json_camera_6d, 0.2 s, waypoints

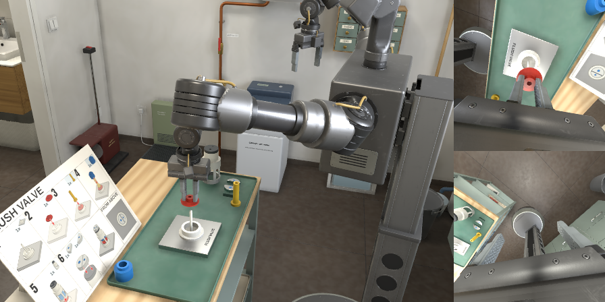R 295 -319 1571, -2 88 47, 80 -27 54, 110. L -106 131 1214, -2 88 48, -99 -10 14, 22. Camera 838, 2 -88 -47
{"right": {"position": [0.295, -0.319, 1.571], "rotation": [-0.605, -0.387, 0.696, 0.796, -0.273, 0.540], "gripper": 0.110}, "left": {"position": [-0.106, 0.131, 1.214], "rotation": [-0.167, 0.467, -0.869, -0.986, -0.100, 0.135], "gripper": 0.022}}

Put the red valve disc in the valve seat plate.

{"right": {"position": [0.294, -0.320, 1.571], "rotation": [-0.606, -0.385, 0.696, 0.796, -0.275, 0.540], "gripper": 0.110}, "left": {"position": [-0.105, 0.147, 1.212], "rotation": [-0.181, 0.466, -0.866, -0.983, -0.104, 0.149], "gripper": 0.017}}
